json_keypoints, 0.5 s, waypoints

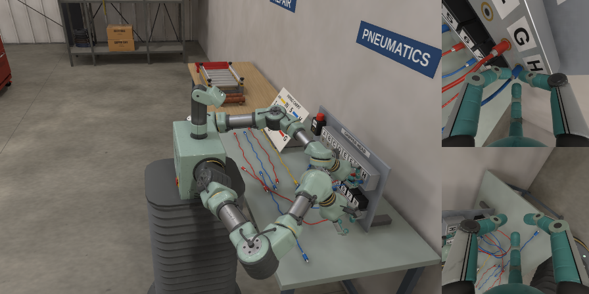R 451 -432 328, 61 0 -79, -79 0 -61, 32, tips 0 -24 146, 21 12 147, -20 12 147. L 678 -142 267, 81 3 -58, 58 2 81, 17, tips 0 15 143, 16 -6 144, -16 -7 144. Base. Camera -152 -1137 1112, 20 83 -52, 98 -21 4
{"right": {"points": [377.3, -432.3, 422.4, 471.3, -431.9, 343.4, 430.4, -431.9, 311.7], "thumb": [0.0, -23.9, 146.4], "index": [20.8, 12.2, 146.8], "middle": [-20.5, 11.7, 146.6]}, "left": {"points": [581.0, -146.3, 336.6, 689.2, -142.1, 281.7, 667.5, -142.9, 251.4], "thumb": [0.0, 14.6, 142.6], "index": [16.2, -6.3, 144.0], "middle": [-16.4, -7.0, 144.4]}, "base": [0.0, 0.0, 0.000]}

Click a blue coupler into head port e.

{"right": {"points": [376.4, -432.3, 422.7, 470.3, -432.0, 343.6, 429.7, -432.0, 312.2], "thumb": [0.0, -24.3, 147.1], "index": [20.6, 12.0, 146.7], "middle": [-20.3, 11.6, 146.6]}, "left": {"points": [549.9, -85.9, 427.4, 647.3, -66.3, 355.5, 610.9, -73.4, 321.8], "thumb": [0.0, 22.8, 146.9], "index": [20.3, -11.7, 145.8], "middle": [-20.5, -11.1, 146.1]}, "base": [0.1, 0.0, 0.000]}
